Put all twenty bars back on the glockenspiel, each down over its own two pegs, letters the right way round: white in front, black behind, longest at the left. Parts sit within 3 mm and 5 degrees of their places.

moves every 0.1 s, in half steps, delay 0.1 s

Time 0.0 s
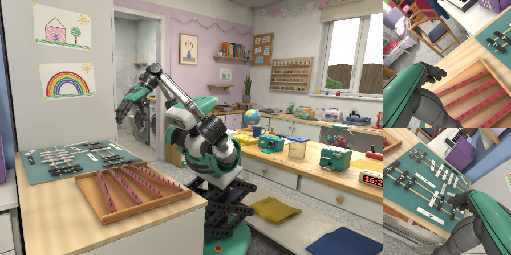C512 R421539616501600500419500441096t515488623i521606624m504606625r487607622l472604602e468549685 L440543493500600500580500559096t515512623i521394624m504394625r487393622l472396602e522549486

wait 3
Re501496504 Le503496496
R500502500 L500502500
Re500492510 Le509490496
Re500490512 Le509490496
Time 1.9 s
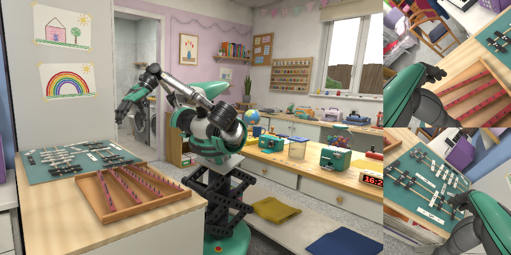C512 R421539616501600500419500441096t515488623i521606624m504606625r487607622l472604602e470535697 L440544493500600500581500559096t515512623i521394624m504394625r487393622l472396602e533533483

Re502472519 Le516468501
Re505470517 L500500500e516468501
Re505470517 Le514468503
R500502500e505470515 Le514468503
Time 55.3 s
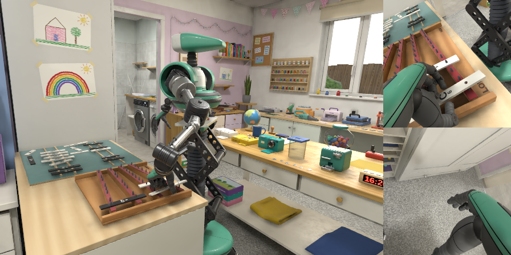C512 R449593691525597505407523530096t515488623i521606624m504606625r487607622l472604602e535575668 L485602453526595519559500419014t517474606i518433607m506457572r490460563l478461556e507534496

L504498503r500500502
L509498506r500500502l501500502
L514496511
L518496514l500500502
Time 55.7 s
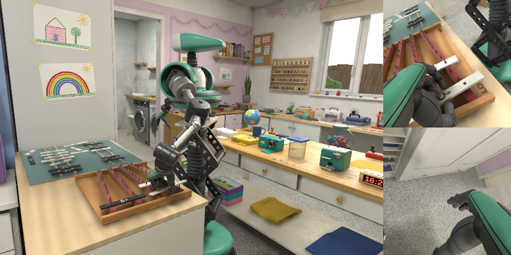C512 R449593691525597505407523530096t515488623i521606624m504606625r487607622l472604602e535575668 L486601454526595519559500419014t517474606i518433607m506457574r490460565l479461558e509534498

L516496511l500500501
L511498506
L504500501
L502500498
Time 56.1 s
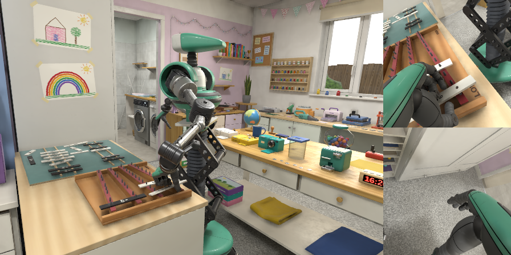C512 R449593691525597505407523530096t515488623i521606624m504606625r487607622l472604602e535575668 L489601456526595519559500419014t517474606i518433607m506457574r490460566l479461559e512534499

L500500498
L503500496
hold
L502500498
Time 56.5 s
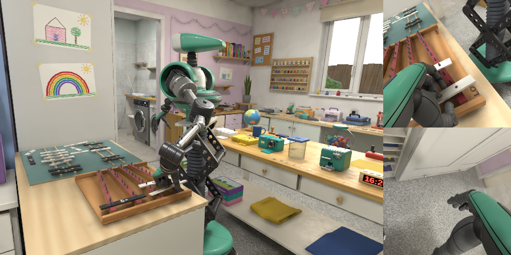C512 R449593691525597505407523530096t515488623i521606624m504606625r487607622l472604602e535575668 L490601456526595519559500419014t517474606i518432607m506457574r490460566l479461559e512534499

L500500498
L501498496
L501498496
hold
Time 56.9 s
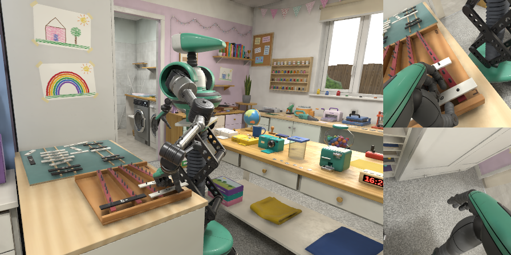C512 R449593691525597505407523530096t515488623i521606624m504606625r487607622l472604602e535575668 L490601455526595519559500419014t517474606i518432607m506457574r490460566l479461559e511534498

L502498500
L499494506
L496492507
hold
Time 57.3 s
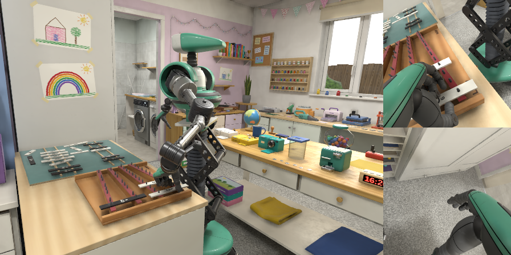C512 R449593691525597505407523530096t515488623i521606624m504606625r487607622l472604602e535575668 L490600455526595519559500419014t517474606i518432607m506457574r490460566l479461559e512534499

hold
hold
L498488500t500501500i499499500
L495474505e514486501
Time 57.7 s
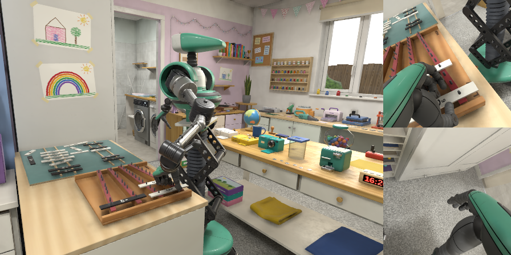C512 R449593691525597505407523530096t515488623i521606624m504606625r487607622l472604602e535575668 L489599456526595519559500419014t517474606i517432607m506457574r490460566l479461559e513533499

L478462526t500501500i500499500
L460460549
L443470568500500502500
L431484578
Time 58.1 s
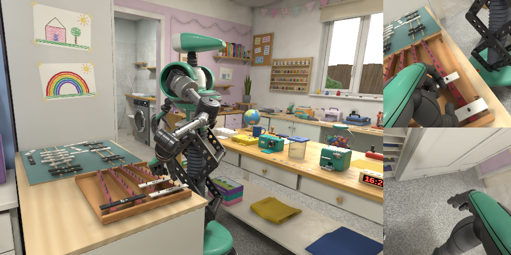C512 R449593691525597505407523530096t515488623i521606624m504606625r487607622l472604602e535575668 L481592465526595518559500419016t517475606i517431607m506457574r490460566l479461559e520533503

L426494583500498502500
L426498583500498502500
L426500583500498502500
L424500583500498502500
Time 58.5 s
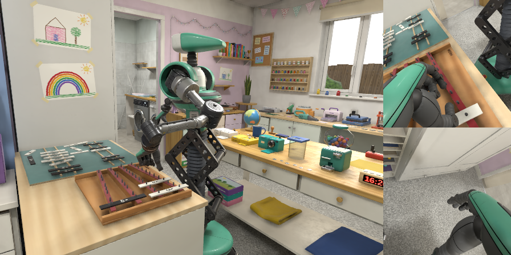C512 R449593691525597505407523530096t515488623i521606624m504606625r487607622l472604602e535575668 L465591482525595517559499419016t517475606i517431607m506457574r490460566l479461559e523539509

L424500585499498504500e494522511
L424500585
L424500585
L424500583499498504500
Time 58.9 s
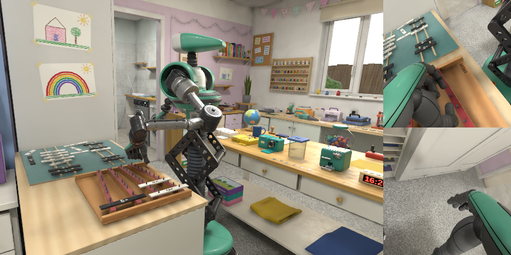C512 R449593691525597505407523530096t515488623i521606624m504606625r487607622l472604602e535575668 L449591500524596517559499420016t517475606i517431607m506457574r490460566l479461559e520544510

L424500583
L424498583499498504500
L424498583
L424500583499498504500
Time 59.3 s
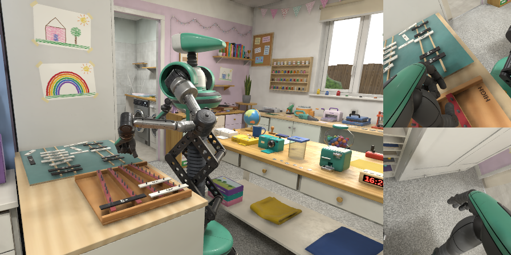C512 R449593691525597505407523530096t515488623i521606624m504606625r487607622l472604602e535575668 L432591518522596516560499420016t517475606i517431607m506457574r490460566l479461559e513549509

L424500583
L425498581499498504500
L425498581
L424498583499498504500
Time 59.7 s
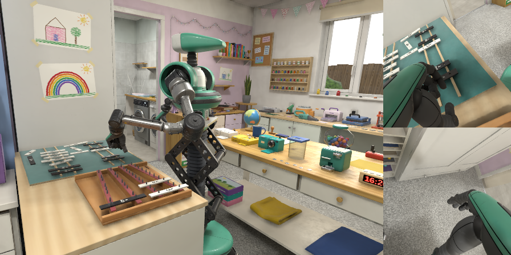C512 R449593691525597505407523530096t515488623i521606624m504606625r487607622l472604602e535575668 L416591535521597515561500420016t517475606i517431607m506457574r490460566l479461559e500553507

L422498582
L423500580499498504500
L423500580497498504500
L425498581
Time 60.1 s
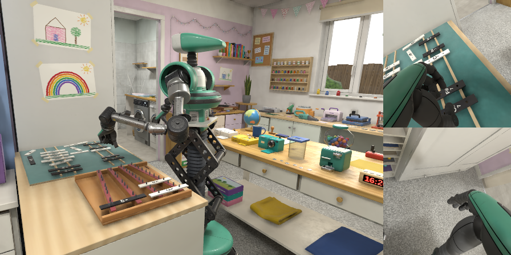C512 R449593691525597505407523530096t515488623i521606624m504606625r487607622l472604602e535575668 L400591553520597514561499421016t517475606i517431607m506457574r490460566l479461559e483555506

L425498581499498504500
L423500580
L423504580499496504500
L423510576e422518552
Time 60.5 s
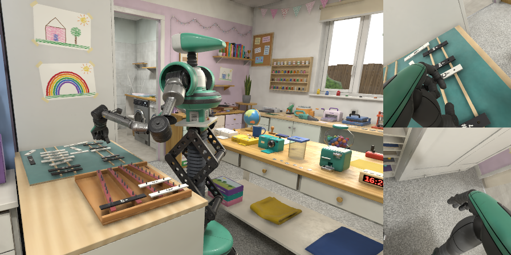C512 R449593691525597505407523530096t515488623i521606624m504606625r487607622l472604602e535575668 L384591571518597513561499421016t517475606i517431607m506457574r490460566l479461559e463556511

L434526566499498504500
L446542554
L467542532
L487534514
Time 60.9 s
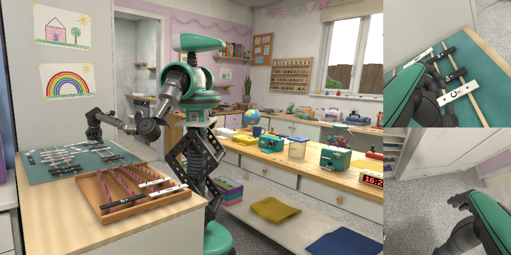C512 R449593691525597505407523530096t515488623i521606624m504606625r487607622l472604602e535575668 L373599583518598513562499421016t517475606i517431607m506457574r490460566l479461559e452560521

L496520501
hold
hold
hold
L501506504
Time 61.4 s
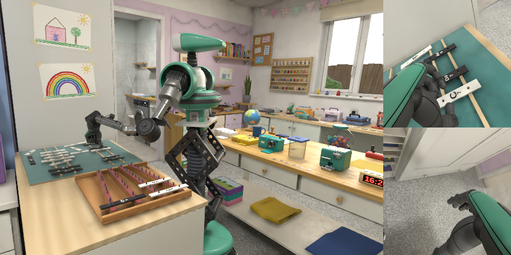C512 R449593691525597505407523530096t515488623i521606624m504606625r487607622l472604602e535575668 L372601583517598513562500421016t517475606i517431607m506457574r490460566l479461559e453560522

L504512511500498502500
L507522516
L507528518
L504526513
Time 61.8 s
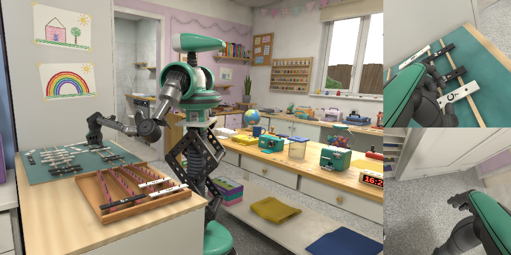C512 R449593691525597505407523530096t515488623i521606624m504606625r487607622l472604602e535575668 L373605585516598513562500422016t517475606i517431607m506457574r490460566l479461559e454562524

L501518504
L500510500
hold
hold
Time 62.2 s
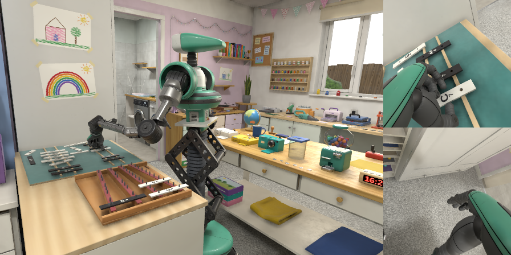C512 R449593691525597505407523530096t515488623i521606624m504606625r487607622l472604602e535575668 L373608587516598513562500422016t517475606i517431607m506457574r490460566l479461559e454562524

Lt500497500i500502500
Lt500495500i500505500
hold
Li500505500
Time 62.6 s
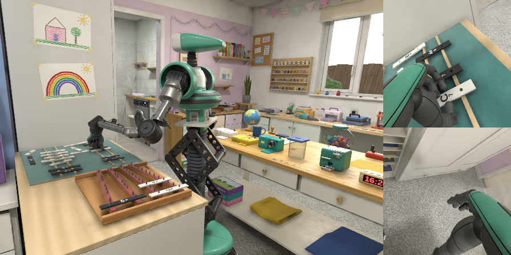C512 R449593691525597505407523530096t515488623i521606624m504606625r487607622l472604602e535575668 L373608587516598513562500422010t517471606i518435608m506457574r490460566l479461559e454562524

Li500505500
Lt501498500i501505500
Lt501500500i500501500
Lt500498498i500503498r500500499
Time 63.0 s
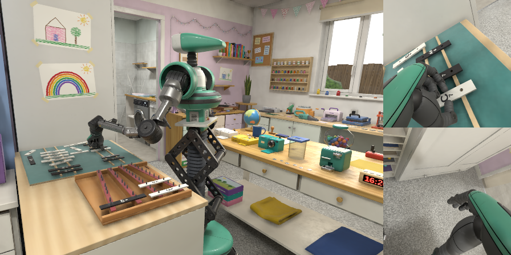C512 R449593691525597505407523530096t515488623i521606624m504606625r487607622l472604602e535575668 L373608587516598513562500422008t518470607i518438608m506457574r490460566l479461559e454562524

Lt500494497i501506496m500500497r500500497l501500498
Lt501492496i502508495
Lm500500497r500500497l501500497
Lt501491496i502510495m500500497r500500497
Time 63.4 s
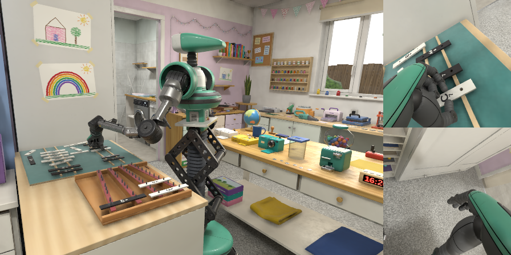C512 R449593691525597505407523530096t515488623i521606624m504606625r487607622l472604602e535575668 L373608587516598513562500422007t518470606i518438608m506457571r490460563l479461557e454562524

Lt500491496m500500497r500500497l501500497
Lm500500497r500500497
Lm500500497r500500497l500500498
L500498500
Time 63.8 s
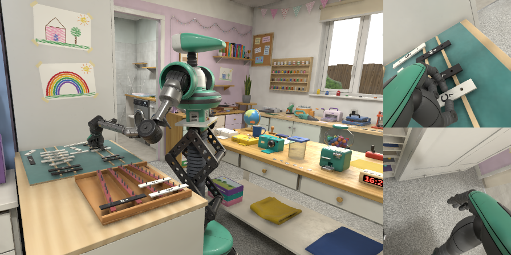C512 R449593691525597505407523530096t515488623i521606624m504606625r487607622l472604602e535575668 L373608587516598513562500422007t518470607i519438608m506457567r490460559l479461554e454562524

L502488500m500500497r500499498l500499498
L502470498
L511446488
L522428474i501510496m500499499r499499499l500499499
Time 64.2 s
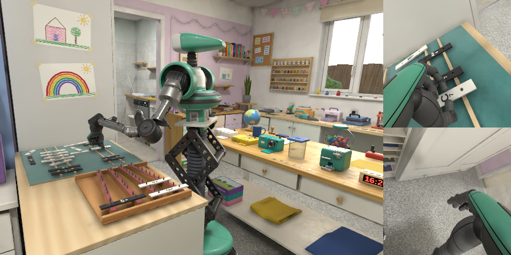C512 R449593691525597505407523530096t515488623i521606624m504606625r487607622l472604602e535575668 L374602586516598513563500422007t518470607i519438608m506457564r490459558l479460552e454561522

L541436449
L559456430
L569478418i502510495m500499499r500499499l500499499e576480446
L570492414500502498500e584484456
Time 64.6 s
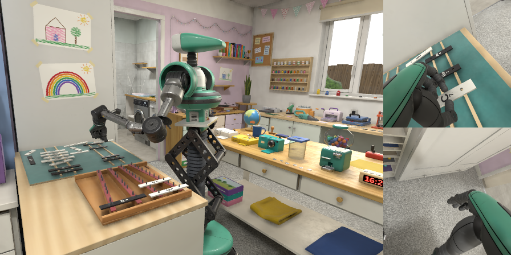C512 R449593691525597505407523530096t515488623i521606624m504606625r487607622l472604602e535575668 L385592572515598513563501422008t518470607i518438608m506456563r490458557l478459551e466557510

L570500414
L570502414
L571500412501502496500
L571500410
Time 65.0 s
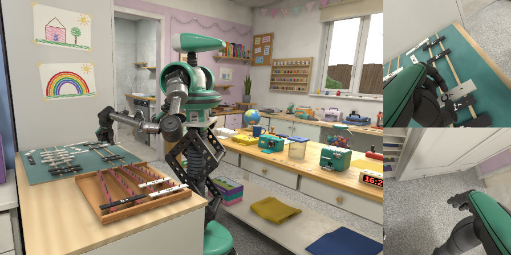C512 R449593691525597505407523530096t515488623i521606624m504606625r487607622l472604602e535575668 L400591553516598514563501422008t518470607i518438608m506455562r490458556l478458551e485553505

L571502410
L571502412500502498500
L571502412
L569502410
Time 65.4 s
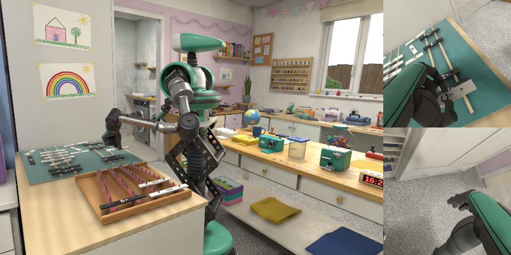C512 R449593691525597505407523530096t515488623i521606624m504606625r487607622l472604602e535575668 L415591534516598514562501422008t518470607i518438608m506455562r490458556l478458551e503551506

L569502410
L571502410
L571502410500502498500
L571502410
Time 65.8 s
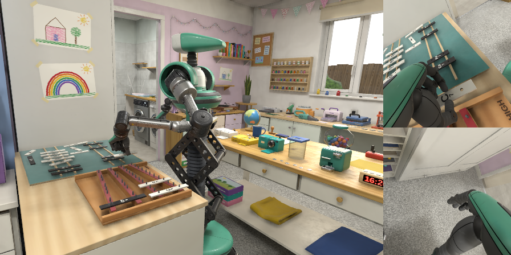C512 R449593691525597505407523530096t515488623i521606624m504606625r487607622l472604602e535575668 L430592515516598514562501422008t518470607i518438608m506455562r490458556l478458551e514547509

L571502410
L569504410
L564508415
L558514426500502498500
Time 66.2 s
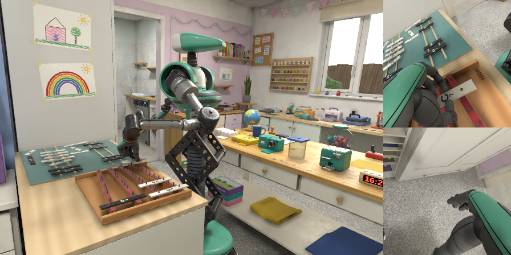C512 R449593691525597505407523530096t515488623i521606624m504606625r487607622l472604602e535575668 L444592498517598514562501421008t518470607i518438608m506455562r490458556l478458551e519544510

L541518449
L522520474
L508514489498500498500
hold
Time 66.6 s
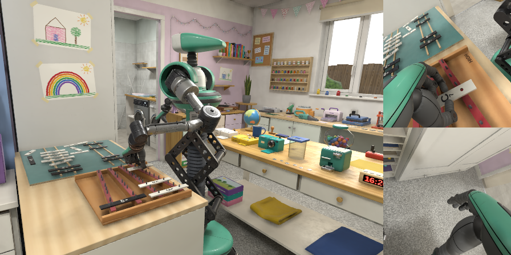C512 R449593691525597505407523530096t515488623i521606624m504606625r487607622l472604602e535575668 L451596489518597515561501421008t518470607i518438608m506455562r490458556l478458551e520543509

hold
hold
L493502503500502500500
L489506504500504498500
L491510504
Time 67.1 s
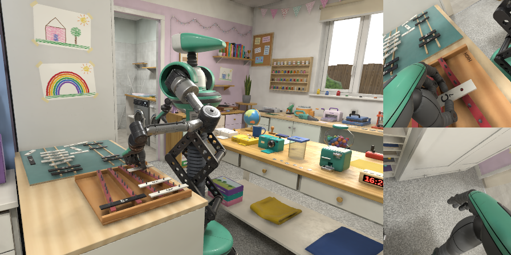C512 R449593691525597505407523530096t515488623i521606624m504606625r487607622l472604602e535575668 L450596489518597514560500420008t518470607i518438608m506455562r490458556l478458551e519543509

L496510501
L500510500
L500510500t499491495r500499500e500496498
L500510500
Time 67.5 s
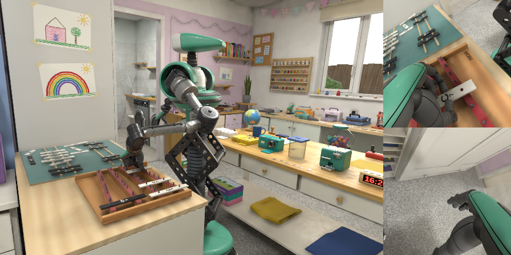C512 R449593691525597505407523530096t515488623i521606624m504606625r487607622l472604602e535575668 L450599490519597514560500420008t518470607i518438608m506455562r490458556l478458551e518543508

L500512500
L500512500
L500508500t500493496i501508496
L500504500t500498499i500503499
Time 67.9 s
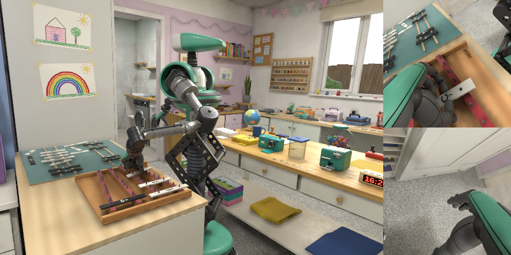C512 R449593691525597505407523530096t515488623i521606624m504606625r487607622l472604602e535575668 L450601490519597514560500420008t517470607i518438608m506455562r490457556l478458551e518543508

Lt500501500i500499500
Lt500502500
Lt500503501i500497500
Lt500505500i499494499m500501504r500501502l500501501
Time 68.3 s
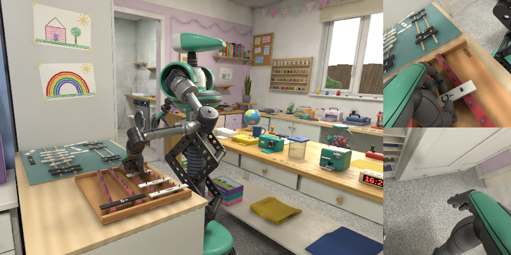C512 R449593691525597505407523530096t515488623i521606624m504606625r487607622l472604602e535575668 L450602490519597514560500420010t517471607i518438608m506455562r490457556l478458551e518544508

Lt500502499m500501506r500500504l500502505
Lt500501499m500500506r500501504l500501504
Lm500500506r500503504l500500504
Lm500500505r500502504l501501504
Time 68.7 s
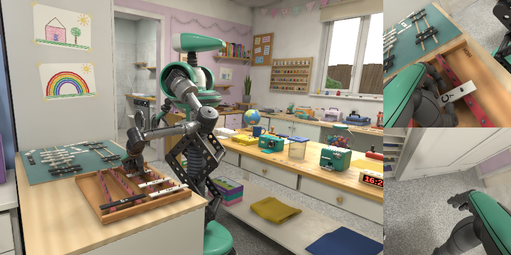C512 R449593691525597505407523530096t515488623i521606624m504606625r487607622l472604602e535575668 L450602490519597514560500420015t517474607i517432608m506456569r490458560l478460555e518544508

Lm500501504r500501505
Li500501500l501501503
hold
L500498500t500501500i500499500m500500501
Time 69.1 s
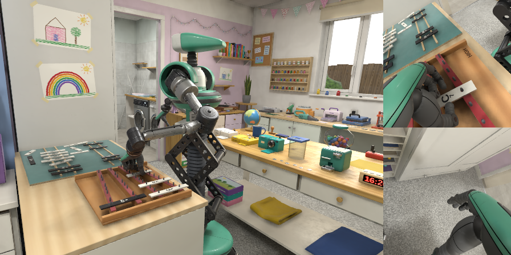C512 R449593691525597505407523530096t515488623i521606624m504606625r487607622l472604602e535575668 L450602490519597514560500420014t517474607i517432608m506457574r490460566l479461559e518544508

L500488500
L497474504
L485460522
L469452541
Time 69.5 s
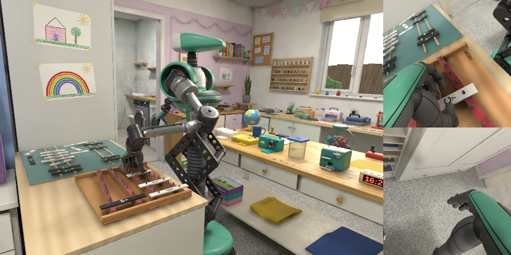C512 R449593691525597505407523530096t515488623i521606624m504606625r487607622l472604602e535575668 L448597491519597514560500420016t517475607i517431608m506457574r490460566l479461559e518543508

L451462560
L438480575500498502500
L433492582
L431496582
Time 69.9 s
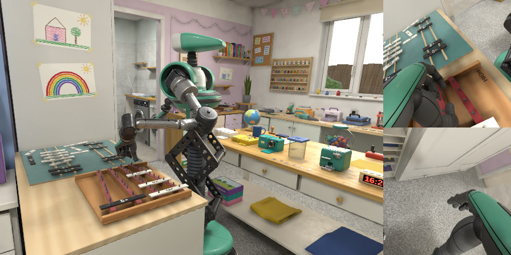C512 R449593691525597505407523530096t515488623i521606624m504606625r487607622l472604602e535575668 L436591506518597514560500420016t517475607i517431608m506457574r490460566l479461559e515545508

L431498582
L433498582500498502500
L433498582
L431500582500498502500e450512486
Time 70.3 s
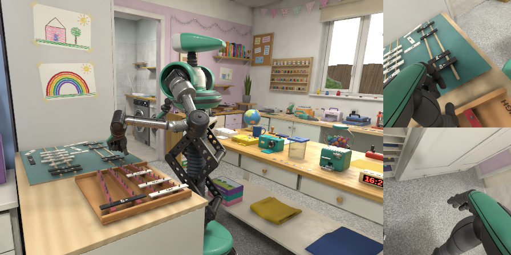C512 R449593691525597505407523530096t515488623i521606624m504606625r487607622l472604602e535575668 L421591524518597513561500421016t517475607i517431608m506457574r490460566l479461559e506549506

L431504580
L434510576501498504500
L442526566501496504500
L455542552
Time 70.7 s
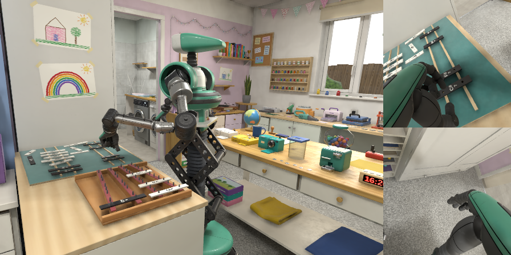C512 R449593691525597505407523530096t515488623i521606624m504606625r487607622l472604602e535575668 L408593539517598513561500421016t517475607i517431608m506457574r490460566l479461559e496551504

L474542529
L489532512
L500518502
L500506498
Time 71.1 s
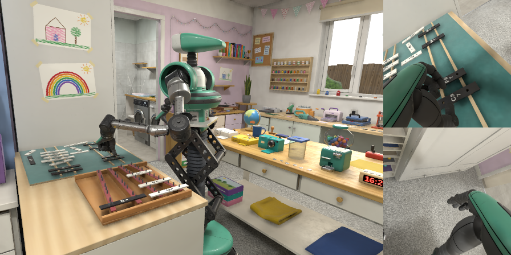C512 R449593691525597505407523530096t515488623i521606624m504606625r487607622l472604602e535575668 L403601545516598514562501422016t517475607i517431608m506457574r490460566l479461559e490553505

hold
L500500500
L500502502
L501506504
L502512509
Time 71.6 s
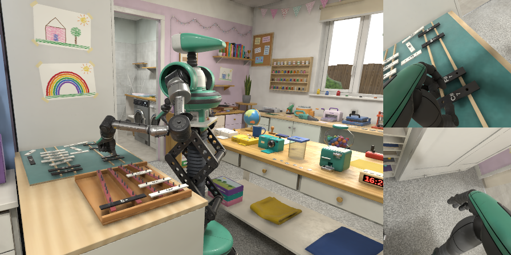C512 R449593691525597505407523530096t515488623i521606624m504606625r487607622l472604602e535575668 L403601545516598514562501422016t517475607i517431608m506457574r490460566l479461559e490554505

L504522513498498500500
L503530515
L504526511500498500500
L501518504
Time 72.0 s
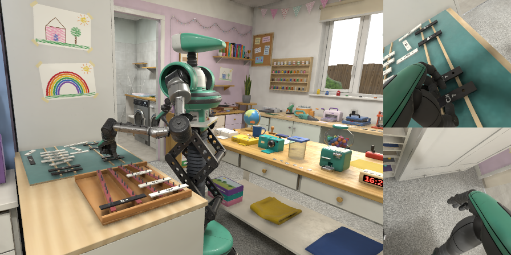C512 R449593691525597505407523530096t515488623i521606624m504606625r487607622l472604602e535575668 L404607547516598513563500422016t517475607i517431608m506457574r490460566l479461559e490555507

L500510500
hold
hold
Lt500497500i500503500
Lt500495500i500505500
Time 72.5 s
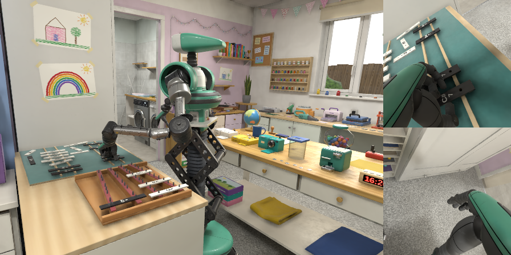C512 R449593691525597505407523530096t515488623i521606624m504606625r487607622l472604602e535575668 L404608548516598513563500422016t517475607i517431608m506457574r490460566l479461559e490555507

hold
Li500505500
Lt500498500i500505500
Li500505500
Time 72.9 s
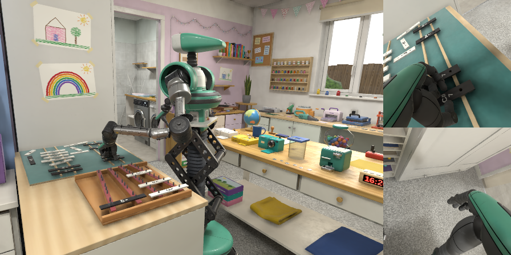C512 R449593691525597505407523530096t515488623i521606624m504606625r487607622l472604602e535575668 L404608548516598513563500422009t517470607i518436608m506457574r490460566l479461559e490555507

Lt500502499i500501499
Lt501498498i501504498m500500499r500500499l500500499
Li501503498m500500497r500500498l500500498
Lt501496499i501504499r500500497l500500497
